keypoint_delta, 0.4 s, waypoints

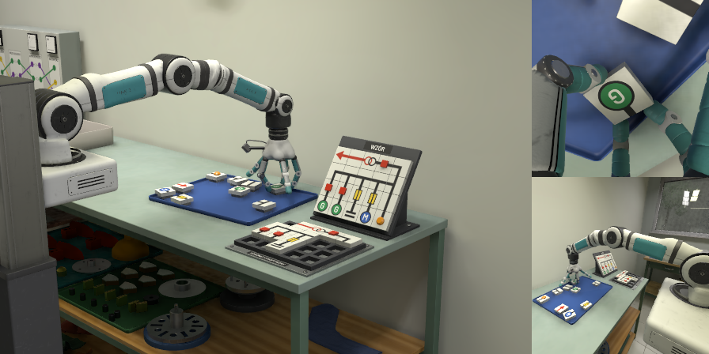R 33 685 2333, 0 100 0, 86 0 52, 50, tips 0 -33 147, 115 -38 127, 19 26 146, -19 27 146, -117 -38 125. Base. Camera 1574, 0 27 96, 100 1 0

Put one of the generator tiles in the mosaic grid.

R499463492513499508488499493t500508497i503499496m497495498r503494498l500500500 B500500500
